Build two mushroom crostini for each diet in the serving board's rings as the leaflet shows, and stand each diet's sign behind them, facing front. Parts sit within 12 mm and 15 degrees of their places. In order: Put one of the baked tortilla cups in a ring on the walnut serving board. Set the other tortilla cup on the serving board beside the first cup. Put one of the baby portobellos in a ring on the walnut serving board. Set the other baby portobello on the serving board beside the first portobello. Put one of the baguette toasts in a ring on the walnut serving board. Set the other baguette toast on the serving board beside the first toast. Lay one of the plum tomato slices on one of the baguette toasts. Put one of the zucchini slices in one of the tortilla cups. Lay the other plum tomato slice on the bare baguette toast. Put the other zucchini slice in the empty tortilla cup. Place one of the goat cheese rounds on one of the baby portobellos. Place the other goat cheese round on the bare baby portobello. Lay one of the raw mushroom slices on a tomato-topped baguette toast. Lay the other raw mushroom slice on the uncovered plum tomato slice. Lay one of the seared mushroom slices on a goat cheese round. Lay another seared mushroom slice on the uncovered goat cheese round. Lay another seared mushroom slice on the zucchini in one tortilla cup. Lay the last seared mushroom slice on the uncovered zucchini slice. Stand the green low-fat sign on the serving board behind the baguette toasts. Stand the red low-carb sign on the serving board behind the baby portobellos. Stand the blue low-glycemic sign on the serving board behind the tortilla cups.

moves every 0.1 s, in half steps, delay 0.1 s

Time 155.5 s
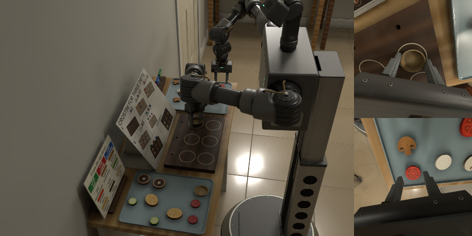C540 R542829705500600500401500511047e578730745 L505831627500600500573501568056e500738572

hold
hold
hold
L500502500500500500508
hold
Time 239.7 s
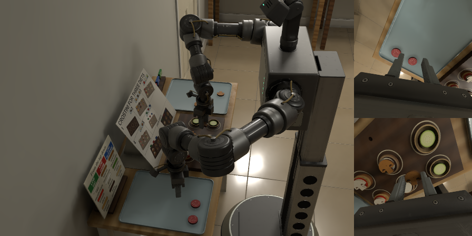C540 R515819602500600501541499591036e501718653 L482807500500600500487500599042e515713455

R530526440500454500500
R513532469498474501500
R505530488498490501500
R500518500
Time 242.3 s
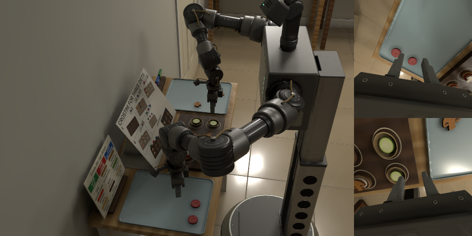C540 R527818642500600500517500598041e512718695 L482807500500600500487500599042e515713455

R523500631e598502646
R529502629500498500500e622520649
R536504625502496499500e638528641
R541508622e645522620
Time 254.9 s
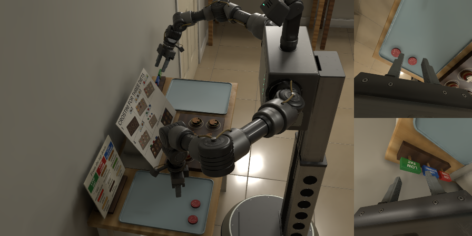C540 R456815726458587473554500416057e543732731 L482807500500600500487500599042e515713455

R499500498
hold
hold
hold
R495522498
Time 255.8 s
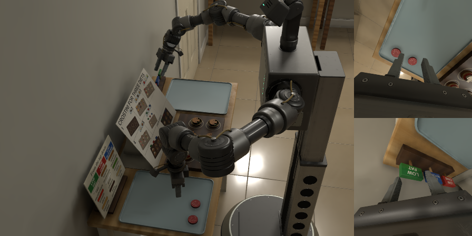C540 R455823725459587473554500416057e540736728 L482807500500600500487500599042e515713455

R502504499501500502460
R502500499501502502465
hold
hold
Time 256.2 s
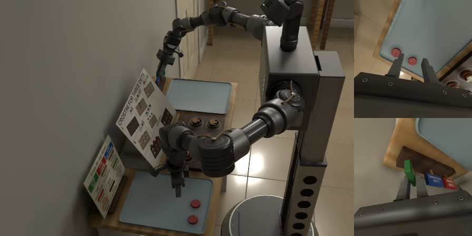C540 R455823725458587473554501416011e541737728 L482807500500600500487500599042e515713455

R500496500
R500476500
R504454496500498500496
R534442474
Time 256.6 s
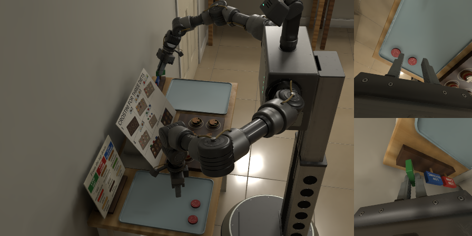C540 R455819725458587473554501416011e542734729 L482807500500600500487500599042e515713455

R569448445497496499500e573460546
R598466424498492501500
R611486413498488501500
R615500409499484498500
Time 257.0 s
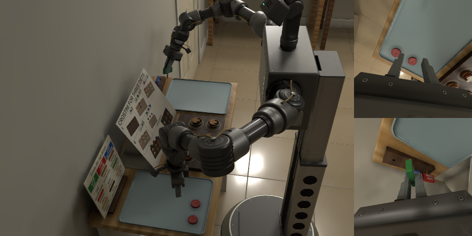C540 R472812711459586472558501418011e558729739 L482807500500600500487500599042e515713455

R609500405499482498500
R589502393499482498500
R566502377499480498500
R530500364499478498500e451502482
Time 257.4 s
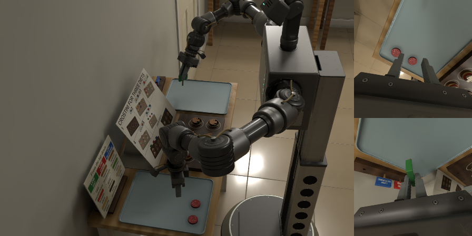C540 R490812690463587467567501426011e566730742 L482807500500600500487500599042e515713455

R501500359499478498500e416502466
R481500355498478501500e394500450
R478502354498478501500
R476500355500478500500
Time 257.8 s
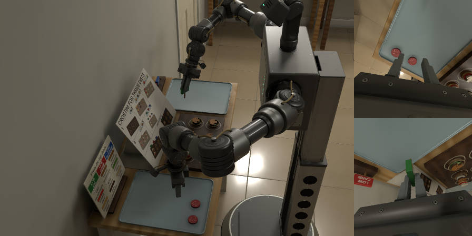C540 R488812661468587461578500437011e547730733 L482807500500600500487500599042e515713455

R480498358500478500500
R479498356500476500500e395506412
R478500359500476500500e401504400
R476498358500478500500e408500396
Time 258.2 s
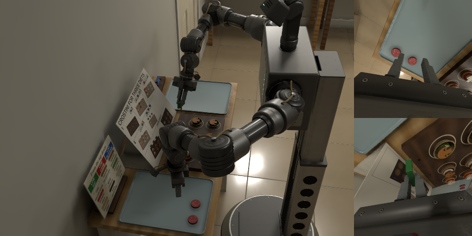C540 R484812633476587457587500451011e526732716 L482807500500600500487500599042e515713455

R476500358498478501500e417504387
R477498357498480501500e426502383
R479498361500480500500
R480498367500482500500
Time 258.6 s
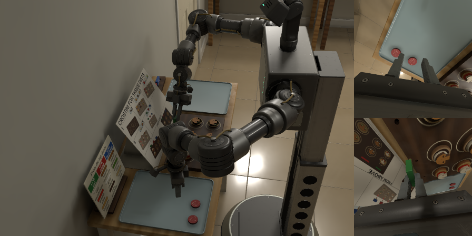C540 R479812604483587453593500464011e510732692 L482807500500600500487500599042e515713455

R480500376500482500500
R483502386498484501500
R485504403498486501500e477500406
R488510423499490503500e485504420
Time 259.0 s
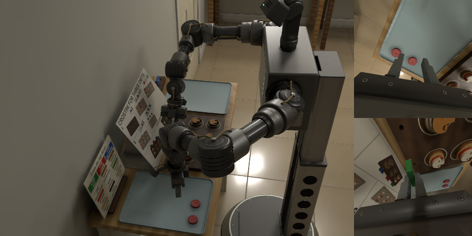C540 R475812580488587451597499475011e503734670 L482807500500600500487500599042e515713455

R492518444501492502500
R496522466
R497524486
R497514499
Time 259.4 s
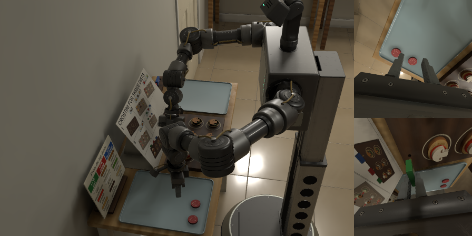C540 R473816572489587451598500479011e502736661 L482807500500600500487500599042e515713455

R501506502
hold
hold
hold
hold
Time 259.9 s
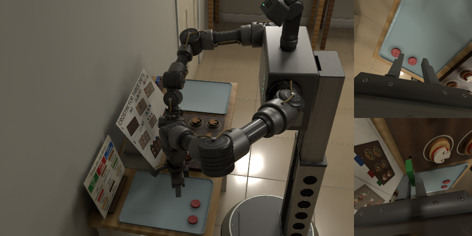C540 R473817572489587451598500479011e502737661 L482807500500600500487500599042e515713455

hold
R502500504
hold
hold
hold
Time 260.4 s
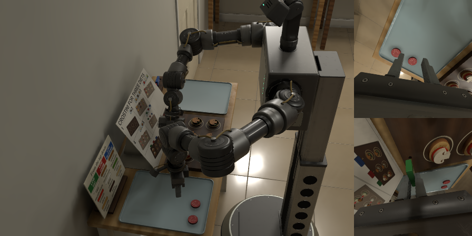C540 R474817573489587451598500479011e502737661 L482807500500600500487500599042e515713455

hold
R502504499
R504508498
R502510499
R500510500
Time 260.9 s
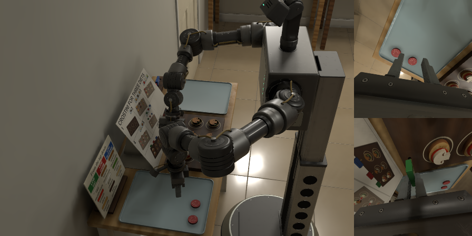C540 R474819572489587451598500479011e502738661 L482807500500600500487500599042e515713455

R501512502
R501512502
R500512500
R500512500
